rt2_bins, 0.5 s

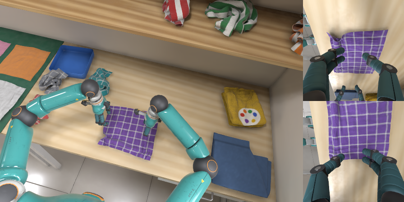R 534 -115 901, -2 18 -98, 100 5 -2, 43, tips 0 -31 146, 12 29 147, -12 29 147. L 533 88 906, 0 -17 -99, 100 3 0, 43, tips 0 31 146, 12 -29 147, -12 -29 147. Base. Camera 101 -195 1842, 53 8 -84, 24 -97 6

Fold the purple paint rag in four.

0 128 128 128 128 128 128 168 128 128 128 128 128 128 128 128 128 118 116 112 148 129 81 188 128 123 127 128 132 127 128 132 127 128 128 128
